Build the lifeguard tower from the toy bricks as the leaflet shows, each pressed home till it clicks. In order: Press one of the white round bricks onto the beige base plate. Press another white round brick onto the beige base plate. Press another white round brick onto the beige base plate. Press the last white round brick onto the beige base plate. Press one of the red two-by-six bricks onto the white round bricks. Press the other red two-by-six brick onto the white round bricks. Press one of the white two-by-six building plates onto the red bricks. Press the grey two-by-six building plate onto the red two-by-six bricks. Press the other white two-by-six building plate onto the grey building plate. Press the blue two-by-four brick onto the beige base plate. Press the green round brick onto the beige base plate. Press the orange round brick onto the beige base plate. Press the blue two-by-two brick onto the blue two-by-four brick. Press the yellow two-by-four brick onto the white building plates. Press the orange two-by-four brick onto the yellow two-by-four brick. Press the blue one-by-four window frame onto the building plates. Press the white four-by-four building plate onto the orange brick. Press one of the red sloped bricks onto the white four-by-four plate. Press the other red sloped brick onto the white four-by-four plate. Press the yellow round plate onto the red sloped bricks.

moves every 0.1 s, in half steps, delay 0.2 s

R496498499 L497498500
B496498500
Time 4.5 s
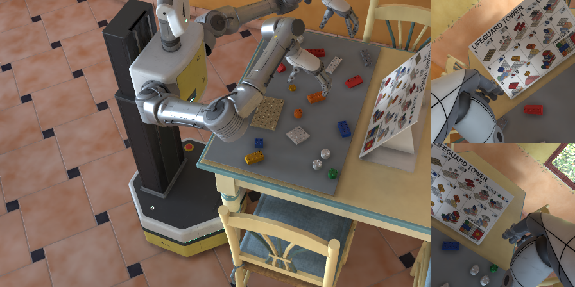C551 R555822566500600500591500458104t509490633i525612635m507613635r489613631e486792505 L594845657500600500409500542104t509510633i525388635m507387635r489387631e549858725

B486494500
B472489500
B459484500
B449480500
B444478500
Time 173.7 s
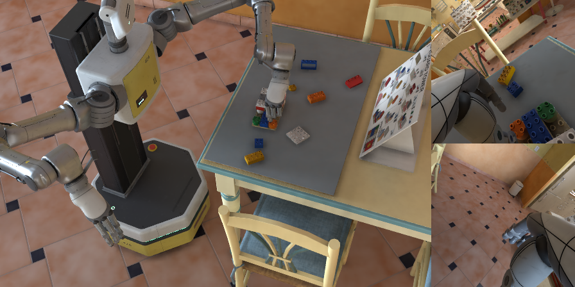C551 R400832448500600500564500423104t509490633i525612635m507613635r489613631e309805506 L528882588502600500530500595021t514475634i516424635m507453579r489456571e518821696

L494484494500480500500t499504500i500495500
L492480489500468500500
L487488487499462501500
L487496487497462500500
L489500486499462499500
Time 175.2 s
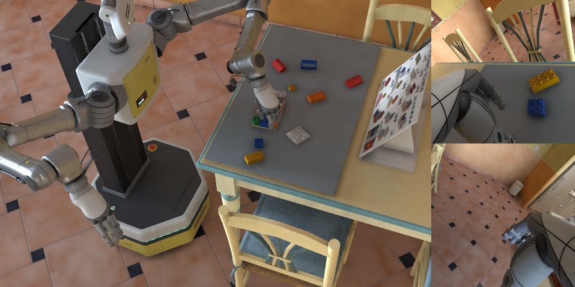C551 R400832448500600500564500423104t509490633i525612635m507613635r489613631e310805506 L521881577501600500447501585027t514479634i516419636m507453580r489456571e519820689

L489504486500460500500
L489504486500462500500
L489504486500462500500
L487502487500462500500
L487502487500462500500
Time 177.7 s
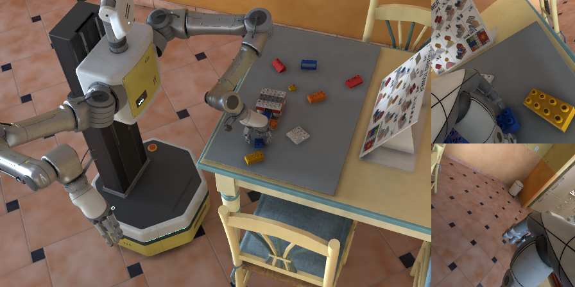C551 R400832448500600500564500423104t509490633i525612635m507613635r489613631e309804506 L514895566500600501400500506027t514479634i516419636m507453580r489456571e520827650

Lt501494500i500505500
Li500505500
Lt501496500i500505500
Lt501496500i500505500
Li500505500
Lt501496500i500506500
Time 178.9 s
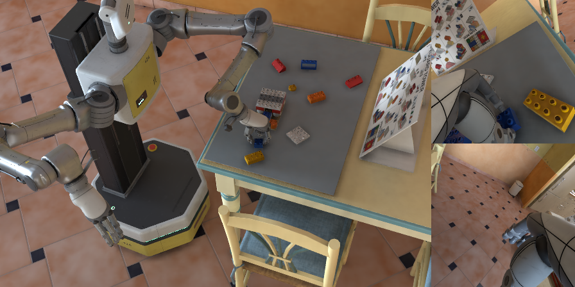C551 R400832448500600500564500423104t509490633i525612635m507613635r489613631e309804506 L514895566500600501400500506014t515471634i517429635m507453578r489456569e520827650

L499464501t502476493m500500497r500500497
L499454501t502476493m500500497r500500497
L500446503t502476493m500500497r500499497
L497454503t502477492m500500497r500499497
Lt502477492m500500497
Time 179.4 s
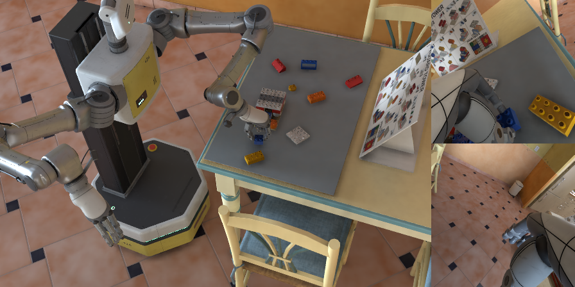C551 R400832448500600500564500423104t509490633i525612635m507613635r489613631e309804506 L514889566500600501400500506013t515470634i516429635m507452573r489456565e519823650

L499492501t502477492m500500497r500499498
Lt502477493i504523492m500499497
L500498503t501477493r500499499
L503496517500504500500t501477493r500499499
L510490541499508499500t502477493e506488545
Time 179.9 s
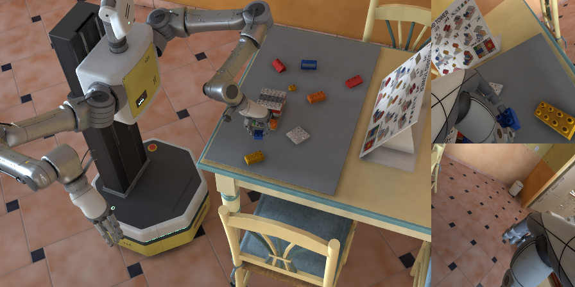C551 R400832448500600500564500423104t509490633i525612635m507613635r489613631e309804506 L514883566500600501400500506013t515470634i516429635m507452569r489455561e519820651

L518484567497514497500t502477493
L522480585499518496500t501477493
L525480593500520497500t501477493
L527478592500518497500t501477493
L524482584500516497500t501477493e488490605
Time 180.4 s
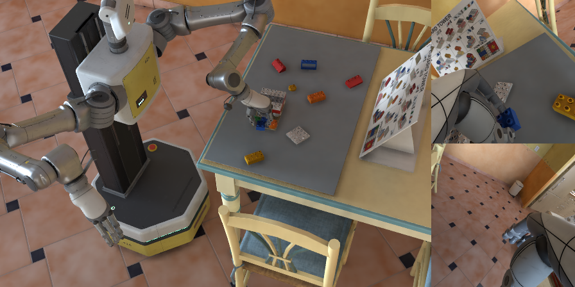C551 R400832448500600500564500423104t509490633i525612635m507613635r489613631e309805506 L517880578502600500401502515014t515470634i516429635m507451567r489454560e520818666

L518490569500514497500t501476493e486490588
L511502548501510499500t501476493
L506518525t501476493
L501522510500502500500t501476493
L500514503t501476492
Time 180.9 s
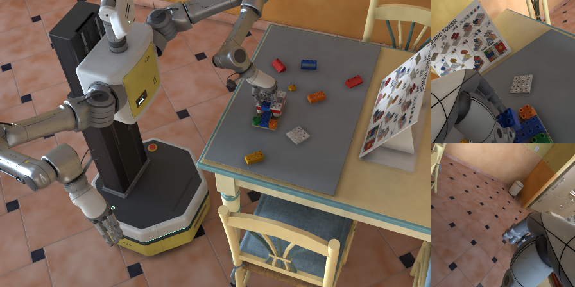C551 R400832448500600500564500423104t509490633i525612635m507613635r489613631e309804506 L523877597505600499404505529014t515471634i516429635m507451567r489454560e518816691

Lt501476492
Lt501476492
Lt501477493
L499500501t501477493
L500502500500498500500t501477493
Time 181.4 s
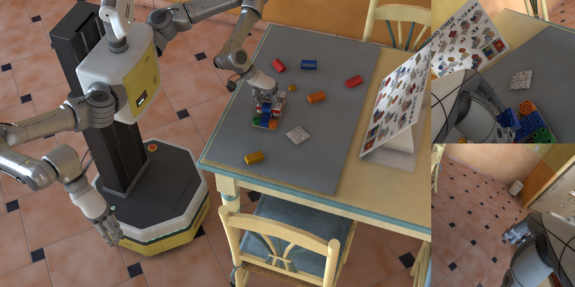C551 R400832448500600500564500423104t509490633i525612635m507613635r489613631e309804506 L523880598505600499405505530014t515470634i516429635m507451567r489454560e518818692

L500510500t501477493
L499520501t501477493
L500526503t501477493
L501528504t501477493
L500524506t501477493
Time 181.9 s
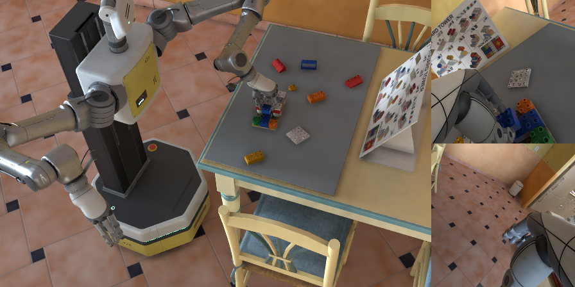C551 R400832448500600500564500423104t509490633i525612635m507613635r489613631e309804506 L523884597505600500404505529014t515470634i516429635m507451567r489454560e519820691

L499516504499500501500t501477493
L499508501t501477493
Lt501477493
Lt501477493
Lt501477493
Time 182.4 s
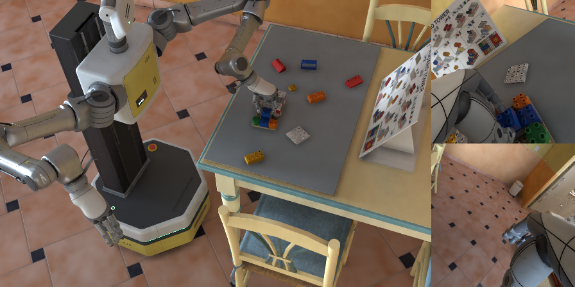C551 R400832448500600500564500423104t509490633i525612635m507613635r489613631e309804506 L523888598504600499404504529014t515470634i516429635m507451567r489454560e519824691

Lt500477493
L500502503t502468487i506531487
L500506503t502465486i506533486
L499508504t502465486
L499512504t502465486i506533486
L500516503t502465486
L500518503t502466486
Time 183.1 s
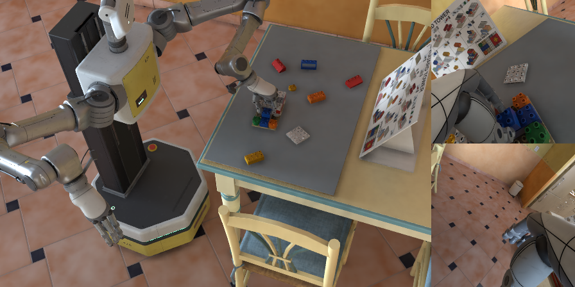C551 R399832448500600500564500423104t509490633i525612635m507613635r489613631e310804506 L523889598504600499404504529013t515470634i516429635m507451567r489454560e519824692

L499514501t502466486
Lt502466486
L499514501501500501500t502466487
Lt502466487
Lt502466487
L499508501t503469489i504531488
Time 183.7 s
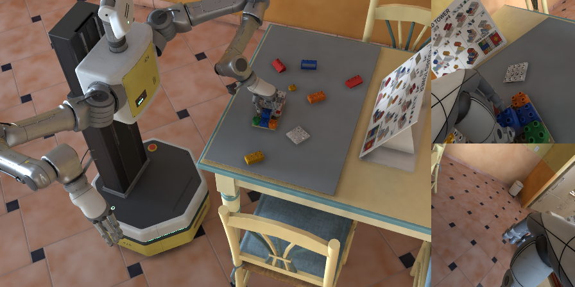C551 R399832448500600500564500423104t509490633i525612635m507613635r489613631e310804506 L523889598505600499404505528013t515470634i518429635m507451567r489454560e520825691

L499500501t503471490i504529489
L499496501t501485496i501515496
Lt500499500i499500500
Lt500501500i496499500
Li499499500
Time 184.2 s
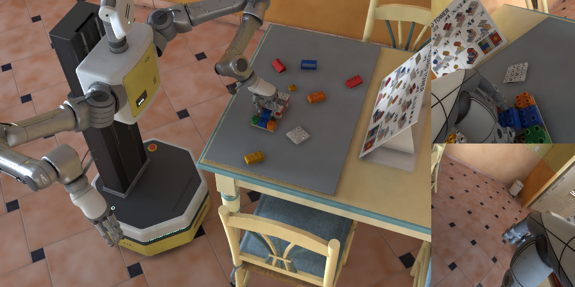C551 R400832448500600500564500423104t509490633i525612635m507613635r489613631e310804506 L523889598504600500404504528014t515471634i521429636m507451567r489454560e520825691

Lt500500499
Li500500499
Lt499503499i500496499
Lt499504500
hold
Li499500500m500501505r500502504
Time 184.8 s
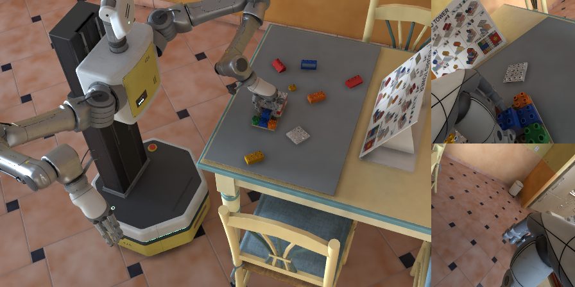C551 R400832448500600500564500423104t509490633i525612635m507613635r489613631e309804506 L523889598504600500404504528019t515474633i518425635m507451567r489454560e520825691

L500492503m500502508r500501506
L500482503i499500500m500501509r500501507e497482500
L500464503t500499500m499500507r500501506
L499448501m499500505r500501505
L499450501
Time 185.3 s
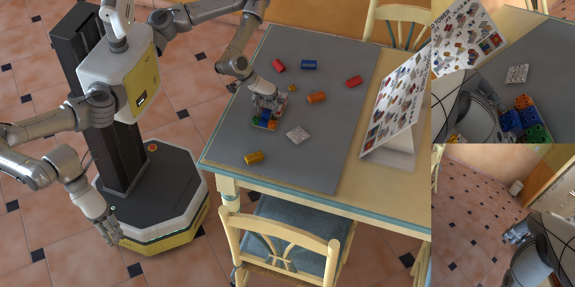C551 R400832448500600500564500423104t509490633i525612635m507613635r489613631e309804506 L523887598504600500404504528022t514477634i517423635m507453576r489455567e519823691

L499472504
Lr500500501
L500500503
hold
hold
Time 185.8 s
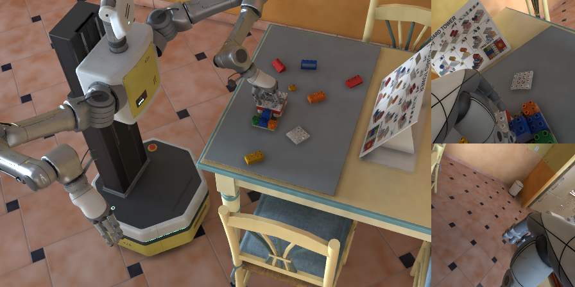C551 R400832448500600500564500423104t509490633i525612635m507613635r489613631e310804506 L523879598504600500404504528021t514476634i517422635m506453579r489456571e518818692

hold
Lt499504501i500495501m500500505
Lt497514503i502484503m499494525
Lt496526501i505475501m499470547
Lt495529498i507473499m499443548
Lt497521497i504483498m501446530
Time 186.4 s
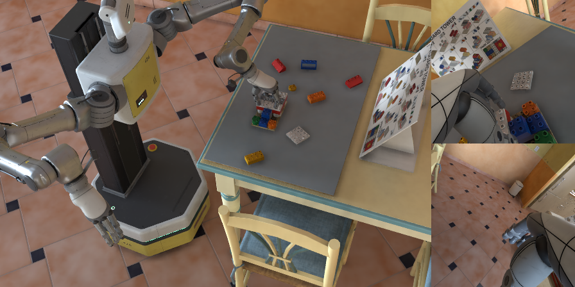C551 R400832448500600500564500423104t509490633i525612635m507613635r489613631e309804506 L523879598504600500404504528036t513484636i518411637m506452595r489456571e518818692

Li504490498m501461509
Lm501483500
hold
L499498499500502500500t500497501i501501501m501502500
L493496479500512500500t501493500i501505500m501508500
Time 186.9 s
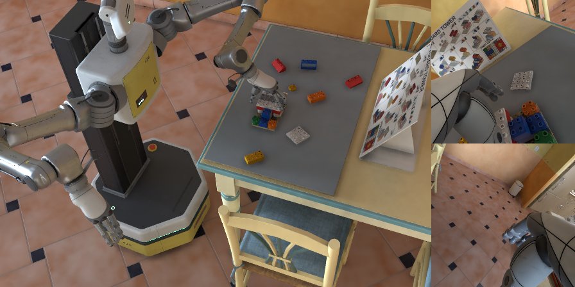C551 R400832448500600500564500423104t509490633i525612635m507613635r489613631e309804506 L523879598504600500404504528104t509510633i525388635m506389635r489456571e518818692

L486496458500526500500t502490500i500508500m500511500
L482500445500532500500t502489500i500509500m500511500
L480504441500534500500t502490500i500510500m500511500e507504462
L480506441500534500500t502490500i500510500m500511500
L479504439500536503500t502489500i500511500m500511500
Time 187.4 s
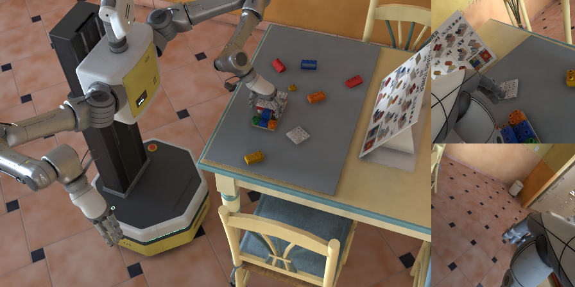C551 R400832448500600500564500423104t509490633i525612635m507613635r489613631e310804506 L520879588504600500411503545083t511498634i525398635m507401635r489456571e519818688

L480506441500536503500t502489500i500511500m500511500
L480506441499534501500t502490500i500511500m500505500
L480506441499534501500t500497500i500505500m500505500
L480504441499536501500t500498500i500505500m500503500e502504459
L480504441499536501500t500499500i500501500m500502500
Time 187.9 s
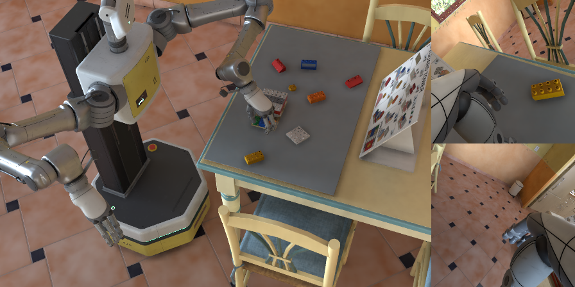C551 R400832448500600500564500423104t509490633i525612635m507613635r489613631e309804506 L515881572502600500429501570051t513482634i525415635m507415635r489456571e521820678

L480506441499534501500t501488499i500506500m500505499r500500498
L480506441499534501500t500499500i500501500m500501500r500501500
L482506445499532501500t500494500i500504500m500504500
L486504455499526501500t499504501i500499500m500498501r500500501
L489502466499520501500
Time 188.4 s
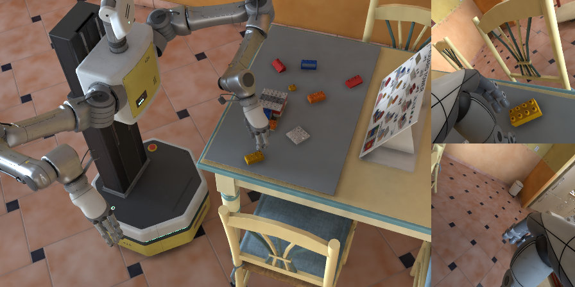C551 R400832448500600500564500423104t509490633i525612635m507613635r489613631e309804506 L510883556501600501454500589041t514477634i525419635m507420635r489457570e521822666

L493500482499512501500
Lm500499500
hold
hold
L499526504497500500500e501514499
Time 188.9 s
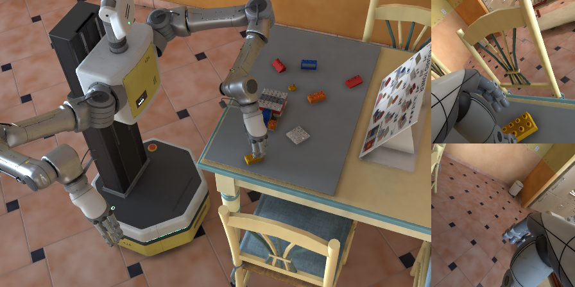C551 R400832448500600500564500423104t509490633i525612635m507613635r489613631e309804506 L508884550500600501465499594045t514480634i525419635m507418636r489456571e521822660

L499550504e504534499
L500552506
L500536503
L500522503
L499512501
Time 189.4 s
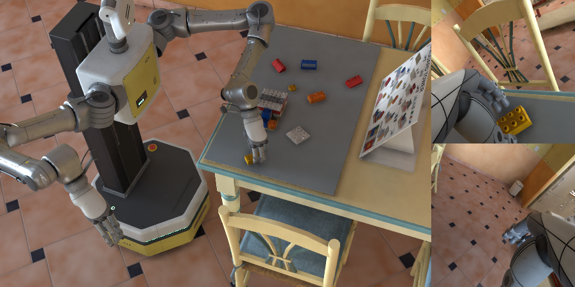C551 R400832448500600500564500423104t509490633i525612635m507613635r489613631e309805506 L509893550500600500465500594045t514480634i525419635m507418636r489456571e521828661

hold
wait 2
Lt501495500i500503500m500504500
Lt501494500i500505500m500505500
Lt501494500i500505500m500505500
Lt501495500i500505500m500505500
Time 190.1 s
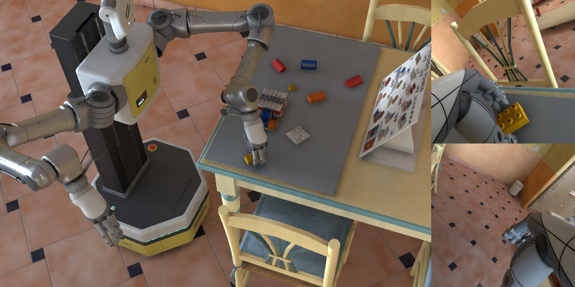C551 R400832448500600500564500423104t509490633i525612635m507613635r489613631e309805506 L509895550500600499465500594044t514479634i525419635m507419636r489456571e522830660

Lt501495500i500505500m500505500
Lt501495500i500505500m500505500
Lt500499500i500505500m500506500
Lt501493498i500503499m500503498
Lt502480494i499508497m499508496r500500497
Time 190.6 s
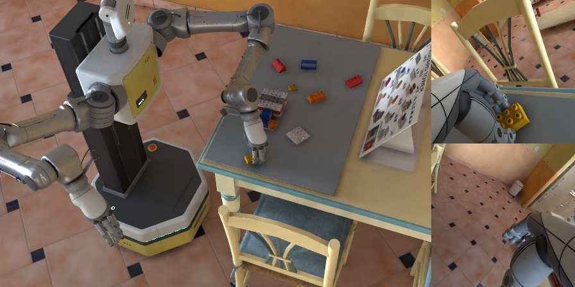C551 R400832448500600500564500423104t509490633i525612635m507613635r489613631e309805506 L509895550500600499465500594029t515472635i526427636m507427636r489456571e522830660

Lt503468489i498512496m499512494
L500494503t503468489i498514496m499514495r500500497
L500486503t503469489i498515496r500500497
L497476503t503470489m500515495r500500497
L497464503t503470489m500515494r500500497
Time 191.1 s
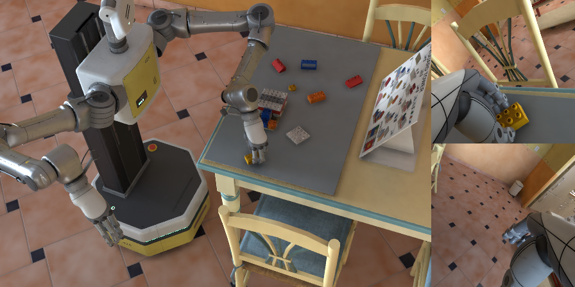C551 R400832448500600500564500423104t509490633i525612635m507613635r489613631e309805506 L509895550500600499465500594026t515469634i525427635m506427635r489456568e522830660

L499452501t503470489r500499497
L500444503t503470489r500499497
L500454503t503470489r500499497
Lt503470488r500499497
L499492501t503470488
